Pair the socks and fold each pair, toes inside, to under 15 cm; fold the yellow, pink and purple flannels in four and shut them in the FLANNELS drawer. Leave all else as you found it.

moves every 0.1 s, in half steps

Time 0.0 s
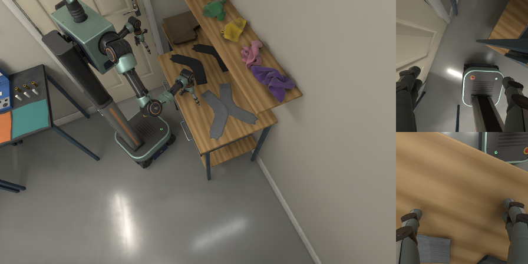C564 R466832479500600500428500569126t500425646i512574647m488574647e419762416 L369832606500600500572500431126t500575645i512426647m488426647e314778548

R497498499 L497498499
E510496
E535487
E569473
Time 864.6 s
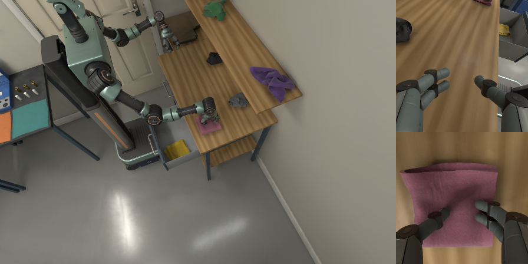C564 R499830429501600509594496535040t500472645i512529647m488529647e420774411 L435809574535568436418488443039t500529646i512472646m488472646e344781578

Rm500498500 B490500500
Rt500497501 B490500500
B489500500
Rt500497501m500498500 B489500500
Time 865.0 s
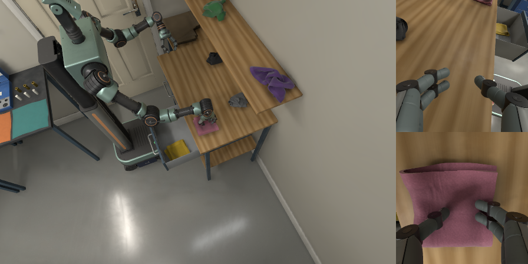C564 R495830428501600509594496535041t500471646i512529647m488529647e416774410 L431809572535568436419488443039t500529646i512472646m488472646e339781576

Rt500496500i500499500 B489500500
Rm500497500 B489500500
B489500500
Ri500499500 B490500500
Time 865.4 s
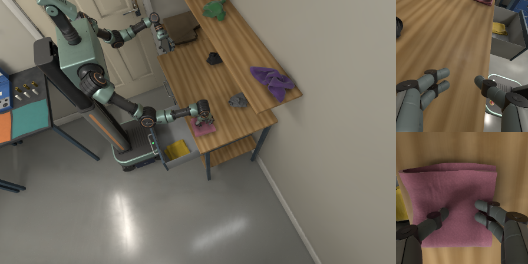C564 R491830426501600509594496535041t500470645i512528647m488528647e411774408 L427809571535568436418488443039t500529646i512472646m488472646e335781575

B491500500
Rt500498501 B492499500
Rm500499500 B492499500
B493500500
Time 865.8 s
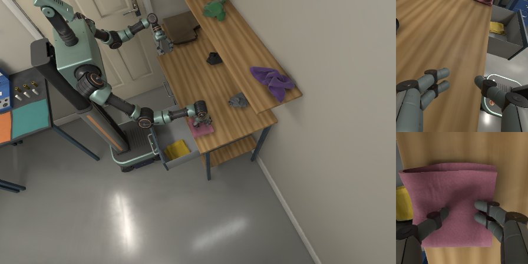C564 R487830425501600509594496535041t500470645i512528647m488528647e408774407 L424809569535568436419488443039t500529646i512472646m488472646e332781573

B494500500
B495500500
B496500501
hold
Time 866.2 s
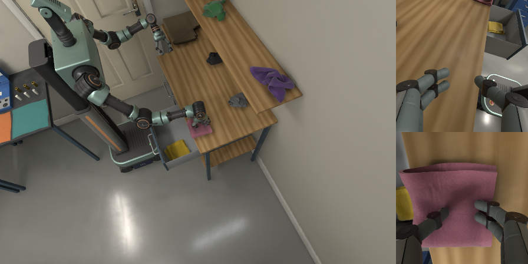C564 R485830424501600509594496535041t500470646i512528647m488528647e406774406 L421809568535568436419488443039t500529646i512472646m488472646e330781573

B499500500
B496500500
Rm500499500 B488500500
Rm500499500 B480500500
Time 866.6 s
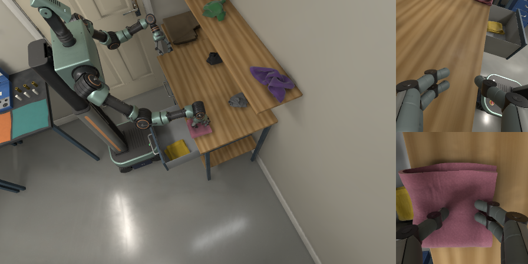C564 R484831424501600509594496535041t500470645i512528647m488528647e404774405 L420809568535568436419488443039t500529646i512472646m488472646e327781572

Rt500498501m500499500 B482500500
hold
Ri500501500m500499500
Rm500499500
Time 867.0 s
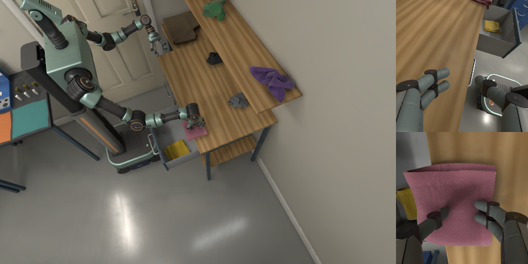C564 R477830421501600510594496535041t500469646i512528647m488527646e399774404 L414808566535568436419489443039t500529646i512472646m488472646e323781570

Rt500499500i500501500m500501500
Rt500501499
Rm500504501
Rt500502499m500504501
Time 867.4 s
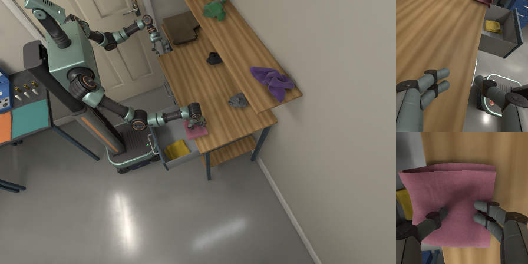C564 R479830422500600509594497535041t500469645i512528646m488527646e400774404 L415809566535568436419488443039t500529646i512472646m488472646e323781570

Rt500502500i500502500m500504501
hold
hold
R496500499500498500500i500501501m500504501
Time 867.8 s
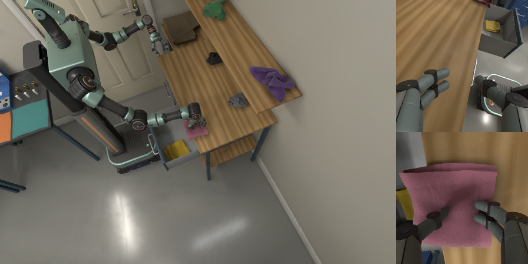C564 R479830422500600509594497535041t500470645i512528646m488527646e400774404 L415809566535568436419488443039t500529646i512472646m488472646e323781570

R493502497
R491506496500496500500t500501500
R489506496m500503501
R487506495500496500500
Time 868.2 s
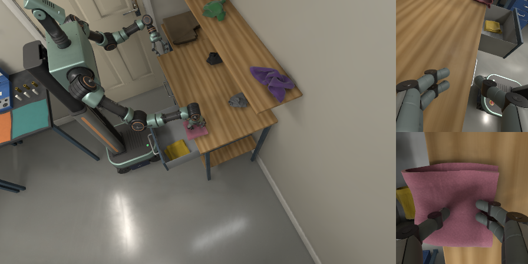C564 R478830421501600509593496537041t500472645i512530647m488530647e399775403 L415809566535568436419488443039t500529646i512472646m488472646e323781570

R487506495i500499500
R487506495501496503500t500498501i500498500m500500501
R487504495501496503500t500497501m500499500
Rt500496501m500498500
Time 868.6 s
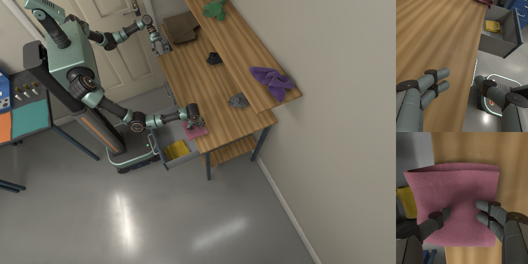C564 R476830421500600510592496539041t500473645i512530647m488532647e397775402 L415809566535568436419488443039t500529646i512472646m488472646e323781570

R493506495t500496501i500497499m500497500
Rt500496501m500497500
Rt500496501m500497500
Rt500496501
Rt500496501m500497500
hold
R494502498t500492500i500503500m500501499
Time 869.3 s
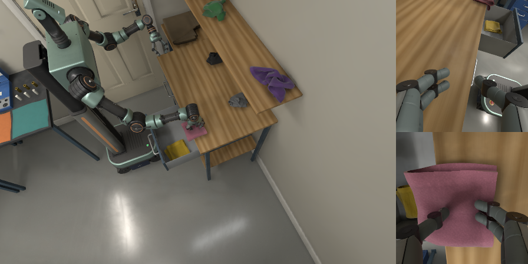C564 R476830421500600510592496540041t500471646i512528646m488529647e397775401 L415809566535568436419488443039t500529646i512472646m488472646e323781570

R493488497t500482500i500513500m500512499
R493470495t500474499i500522500m500521499
R495458496t500476498i500523499m500522499
R494456498501500498500t500491499i500511500m500512500
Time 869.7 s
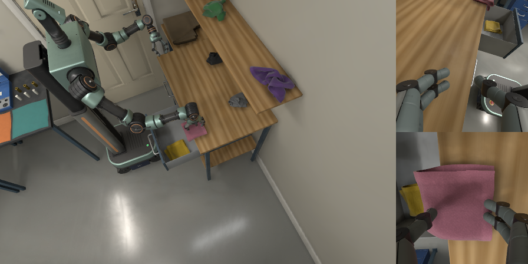C564 R475826420500600510592496540082t500447645i512547646m488546646e397775400 L415809566535568436419488443039t500529646i512472646m488472646e323781570

R485468494504502489500t500503500i500501500m500502500
R474482490508502479500t500508501i500496501m500497501
R466492487511502476500
R466492489512502474500i500498500
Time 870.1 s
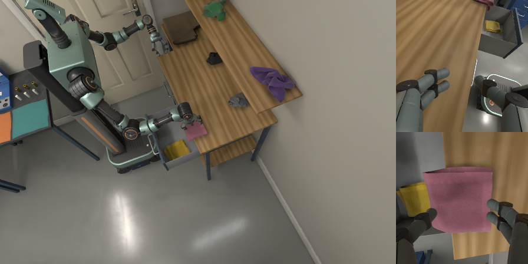C564 R471821419512598514591483538079t500451645i512547647m488548647e389777389 L415809566535568436419488443039t500529646i512472646m488472646e323781570

R467492490512502473500
R469492491512502473500m500499500
R467492490512502474500
R466492489514502475500
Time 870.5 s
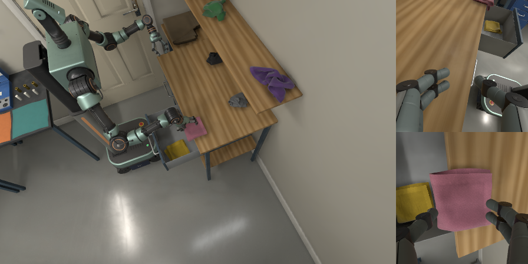C564 R465820417531593522586463534078t500452645i512546647m488547647e375774371 L415809566535568436419488443039t500529646i512472646m488472646e323781570

R467492490514502475500
R469496491512502474500
R475510493512502473500
R481524495512500468500
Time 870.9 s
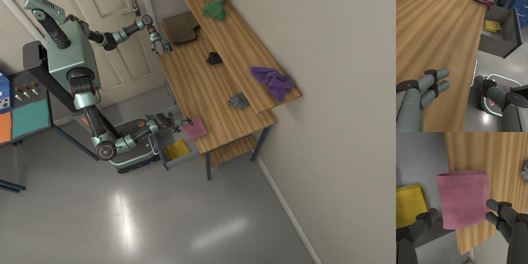C564 R460820415548583529578445529077t500452645i512546647m488547647e365763356 L415809566535568436419488443039t500529646i512472646m488472646e323781570

R483530494512500468500
R485530494512500468500
R485530494512500468500
R483532494513500466500
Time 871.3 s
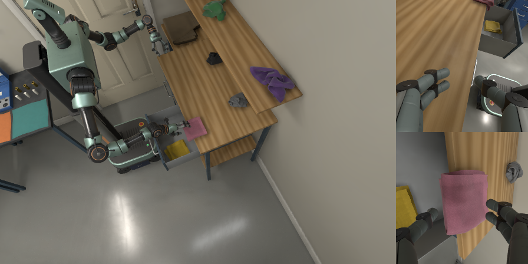C564 R457826414565567535563426524077t500452645i512546647m488547647e354763354 L415809566535568436419488443039t500529646i512472646m488472646e323781570

R483532494513500466500
R485530494511500470500
R498524499507500481500
R511514506
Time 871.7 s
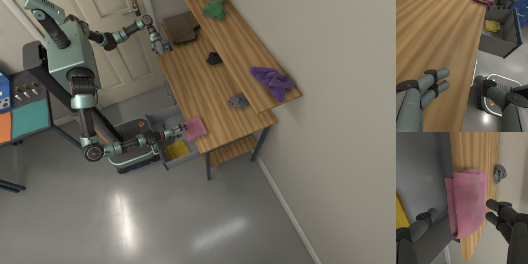C564 R455832413577550540547414518077t500452645i512546647m488547647e345770359 L415809566535568436419488443039t500529646i512472646m488472646e323781570

R518510509
R519510507
R519510507
R516510508
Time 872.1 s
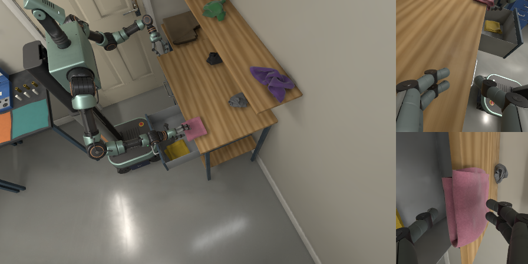C564 R459835415577550540547413517077t500452645i512546647m488547647e346775364 L415809566535568436419488443039t500529646i512472646m488472646e323781570

R509506504
R504500501
hold
hold
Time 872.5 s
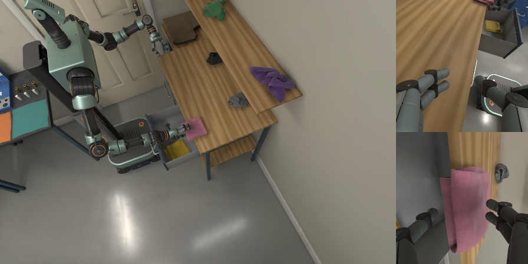C564 R461836416577550540547414517077t500452645i512546647m488547647e347776366 L415809566535568436419488443039t500529646i512472646m488472646e323781570

R506498502
R512498507
R516498508
R516496508
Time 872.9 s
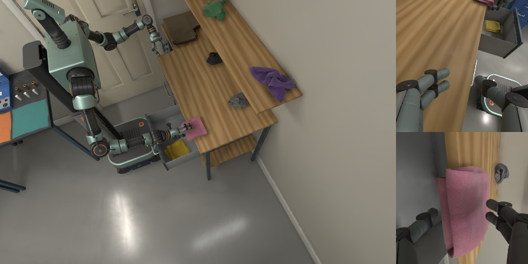C564 R463836417577550540547414517077t500452645i512546647m488547647e349778368 L415809566535568436419488443039t500529646i512472646m488472646e323781570

R517498506
R517498506
R517498506
R515496506
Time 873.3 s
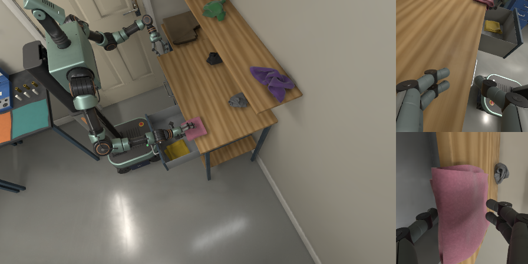C564 R467836418577550540547413517077t500452645i512546647m488547647e351780371 L415809566535568436419488443039t500529646i512472646m488472646e323781570

R509490504
R504482501
R500476500
R500478500
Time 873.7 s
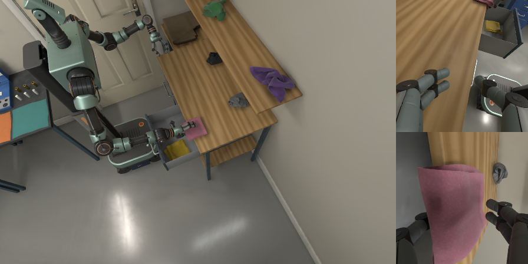C564 R469833419577550540547414517079t500451645i512546647m488547647e352779370 L415809566535568436419488443039t500529646i512472646m488472646e323781570

R500484500t500502500
Rt500503500
hold
Rt500503500
Rt500506500i500496500m500496500
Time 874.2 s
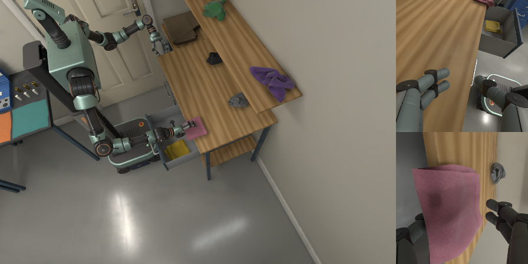C564 R469832418577550540547414517078t500451645i512546647m488547647e353778369 L415809566535568436419488443039t500529646i512472646m488472646e323781570

R497494501i500495500m500495500
R497490501i500495500
R497490501i500495500m500495500
R498492499t500504500i500495500m500495500
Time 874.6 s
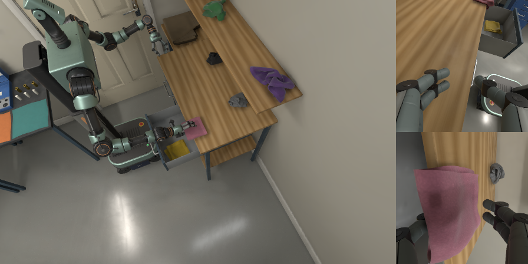C564 R468830419577550540547414517070t500454645i512540647m488541647e352778368 L415809566535568436419488443039t500529646i512472646m488472646e323781570

R496494499t500505500i500495500m500495500
R496496499t500505500i500495500m500495500
R494498498t500505500i500495500m500495500
Rt500505500i500495500m500495500
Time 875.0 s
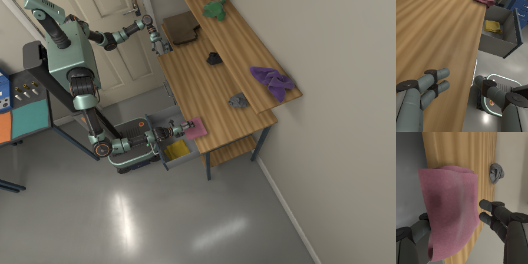C564 R468830418577550540547414518060t500458645i512535647m488535647e352777367 L415809566535568436419488443039t500529646i512472646m488472646e323781570

R496500500t500505500i500495500m500495500
R496502500t500505500i500495500m500495500
R494502498t500505500i500495500m500495500
R494502498t500505500i500495500m500494500
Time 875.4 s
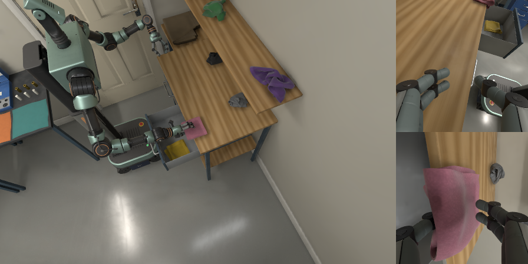C564 R467831418577550540547414517049t500463645i512529647m488529647e352777367 L415809566535568436419488443039t500529646i512472646m488472646e323781570

Rt500505500i500495500m500494500
R494502498t500505500i500495500m500494500
Rt500505500i500495500m500494500
R494502498t500505500i500495500m500494500
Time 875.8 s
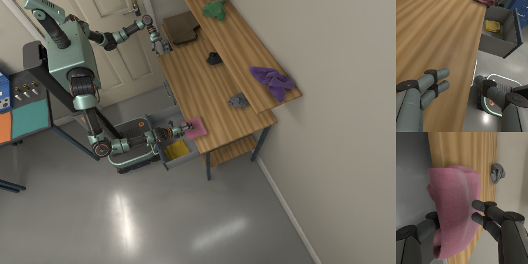C564 R467831418577550540547413517037t500469645i512523647m488522647e351777367 L415809566535568436419488443039t500529646i512472646m488472646e323781570

Rt500505500i500495500m500494500
R494502500t500505500i500495500m500494500
R494502500t500505500i500495500m500494500
R494502498t500505500i500495500m500494500
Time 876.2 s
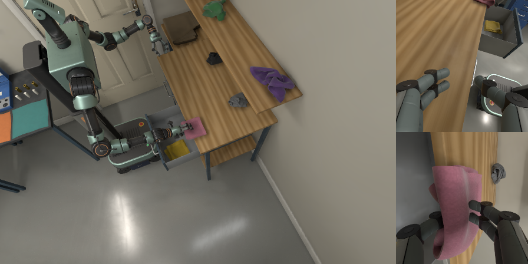C564 R466832418577550540547413517025t500474646i512518647m488516647e351777367 L415809566535568436419488443039t500529646i512472646m488472646e323781570

R494502498t500505500i500495500m500494500
Rt500505500i500494500m500494500
R496500499t500505500i500494500m500493499
Rt500506500i500494500m500493499
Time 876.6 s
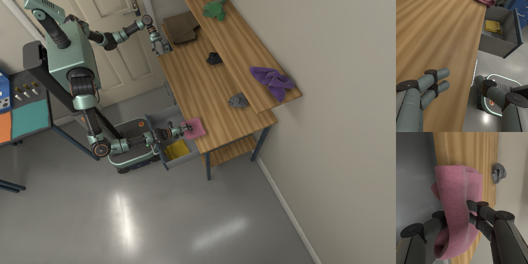C564 R465833417577550540547414517017t500478646i512513647m488511648e350777367 L415809566535568436419488443039t500529646i512472646m488472646e323781570

R496500499t500507499i500493499m500492499
Rt500507499i500493499m500492499
Rt500502499i500493499m500496498
Ri500492499m500497498
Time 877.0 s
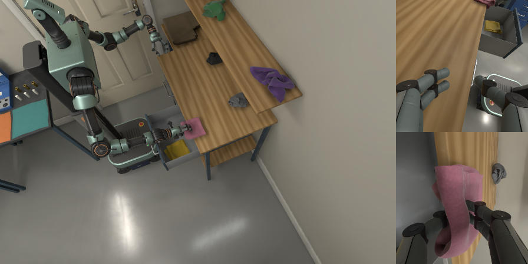C564 R465833417577550540547413517015t500478647i512509648m488510648e350777367 L415809566535568436419488443039t500529646i512472646m488472646e323781570

Rt500507498i500495498m500493497
Rt500511497i500494497m500490497
Rt500514495i500492495m500488495
Ri500491496
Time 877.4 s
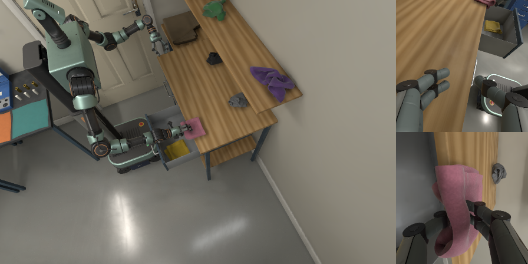C564 R465833417577550540547413517012t500480646i512509647m488509648e350777367 L415809566535568436419488443039t500529646i512472646m488472646e323781570

hold
Rm500489496
hold
R498496499
R500490500
R500486500
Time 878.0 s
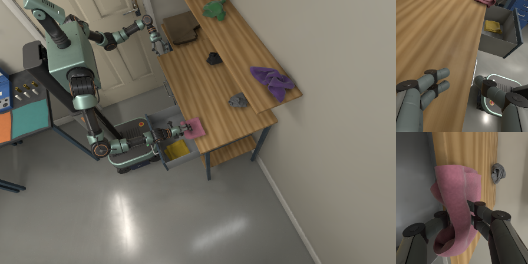C564 R465832417577550540547413517011t500481646i512509647m488509648e350777367 L415809566535568436419488443039t500529646i512472646m488472646e323781570

R499486502
R499486502
R499484502
R500484500t500509497i500493497m500491496
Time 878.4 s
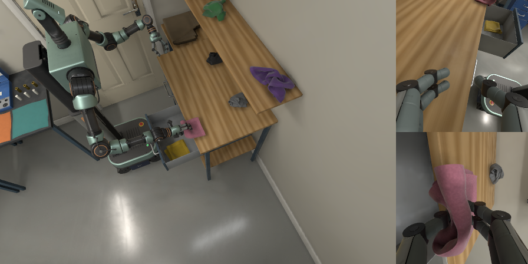C564 R466829418577550540547414517011t500481646i512509647m488508648e351775365 L415809566535568436419488443039t500529646i512472646m488472646e323781570

R500484500i500492497m500490496
R500480504499500502500t500510497
R502474507498500506500t500511496
R502472507497500507500i500491496
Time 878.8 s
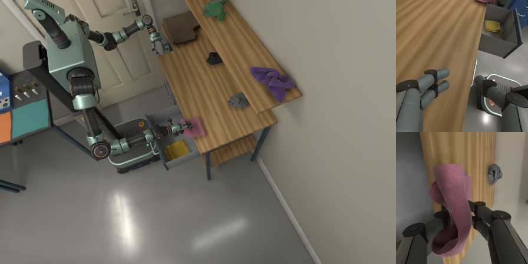C564 R466825418576552539550415518011t500481646i512509647m488508648e352774363 L415809566535568436419488443039t500529646i512472646m488472646e323781570

R502472507496500509500
R502472507496500509500
R502472507497500507500
R501472509497500507500
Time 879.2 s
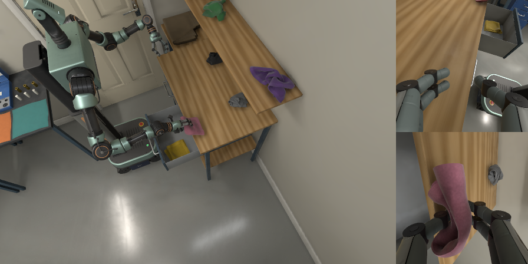C564 R467820420572558538555419520011t500481646i512509647m488508648e355771361 L415809566535568436419488443039t500529646i512472646m488472646e323781570

R501472509496500509500
R491472512496500509500
R478474518496500509500
R468476522496500511500
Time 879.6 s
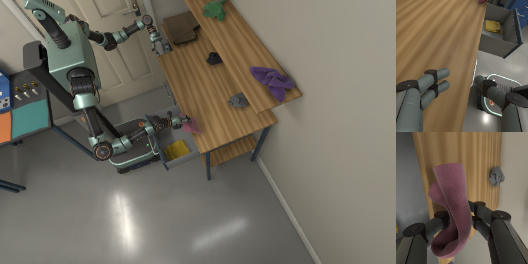C564 R464815423568564536561424522011t500481646i512509647m488508648e358769359 L415809566535568436419488443039t500529646i512472646m488472646e323781570

R467474524496500511500
R470474523496498509500
R470474523496498509500m500490496
R466486523497500507500
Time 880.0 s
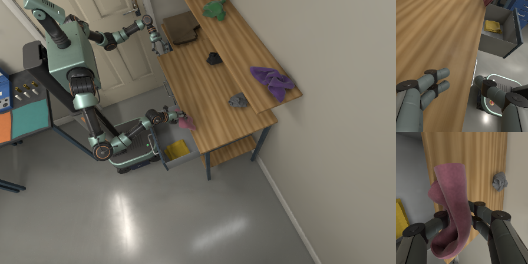C564 R458810428563570535566429525011t500481646i512508647m488508648e359767358 L415809566535568436419488443039t500529646i512472646m488472646e323781570

R463500525498500506500
R459508525
R459508525499500502500
R457508524499500504500
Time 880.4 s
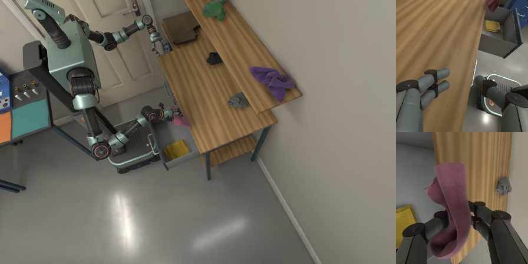C564 R450812433561572534567431525011t500480646i512508647m488508648e353773362 L415809566535568436419488443039t500529646i512472646m488472646e323781570

R459508525
R461510524499500504500
R459510523
R459508523500500504500
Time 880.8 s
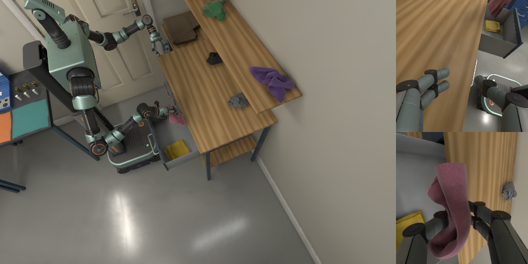C564 R441815439560573533569432526011t500480646i512508647m488508648e345779370 L415809566535568436419488443039t500529646i512472646m488472646e323781570

R459508523
R473506515499500502500
hold
R497498501
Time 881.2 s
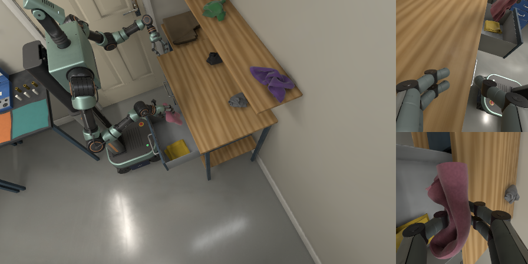C564 R437816441559574533570433526011t500480646i512508647m488508648e338783377 L415809566535568436419488443039t500529646i512472646m488472646e323781570

hold
hold
hold
hold
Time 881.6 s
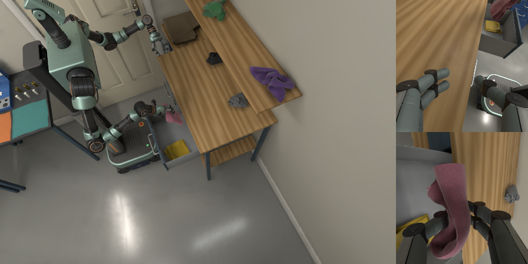C564 R437816441559574533570433526011t500480646i512508647m488508648e338783377 L415809566535568436419488443039t500529646i512472646m488472646e323781570

hold
hold
hold
hold
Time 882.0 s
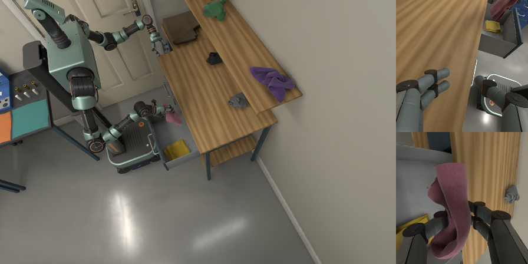C564 R437816441559574533570433526011t500480646i512508647m488508648e338783377 L415809566535568436419488443039t500529646i512472646m488472646e323781570

hold
hold
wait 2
R497516503
R495532509501500498500
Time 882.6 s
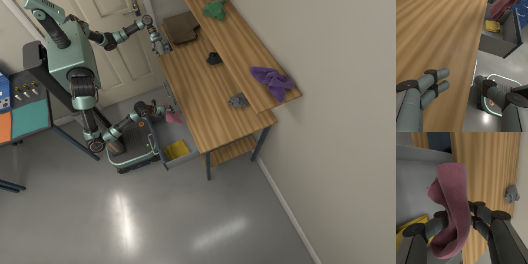C564 R437817442559574533570433526011t500480646i512508647m488508648e337784378 L415809566535568436419488443039t500529646i512472646m488472646e323781570

R493540512501500496500
R495538513
R496538511501500498500
R496538511501500496500
